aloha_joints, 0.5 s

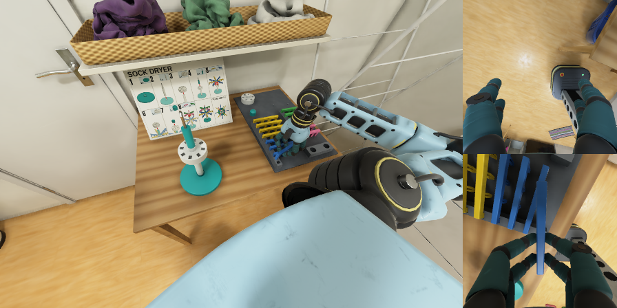R joints 111 123 -111 136 -98 93 15, 261 -420 118, 2 4 -100, -100 0 -2, 6, tips 18 -10 130, 19 12 131, -19 12 130, -19 -11 130. L joints 22 102 -10 123 -74 94 -60, 353 378 237, 0 0 -100, 0 -100 0, 112, tips 19 66 131, 19 -66 131, -19 -66 131, -19 66 131. Torso joints 632. Base. Head -38 54. Camera 109 -45 572, 46 -36 -81, -62 -79 0
[0.381, 1.786, -0.181, 2.141, -1.288, 1.635, -1.051, 1.00, 0.019, 0.066, 0.131, 0.019, -0.066, 0.131, -0.019, -0.066, 0.131, -0.019, 0.066, 0.131, 1.931, 2.142, -1.945, 2.375, -1.715, 1.632, 0.260, 0.05, 0.018, -0.010, 0.130, 0.019, 0.012, 0.131, -0.019, 0.012, 0.130, -0.019, -0.011, 0.130, 0.632, 0.000, 0.000, 0.000, -0.663, 0.943]

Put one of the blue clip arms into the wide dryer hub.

[0.381, 1.786, -0.179, 2.141, -1.287, 1.637, -1.051, 1.00, 0.019, 0.066, 0.131, 0.019, -0.066, 0.131, -0.019, -0.066, 0.131, -0.019, 0.066, 0.131, 1.998, 1.967, -1.828, 2.435, -1.548, 1.752, -0.063, 0.00, 0.018, 0.006, 0.123, 0.019, -0.014, 0.117, -0.019, -0.012, 0.117, -0.019, 0.012, 0.117, 0.631, 0.000, 0.000, 0.000, -0.662, 0.943]
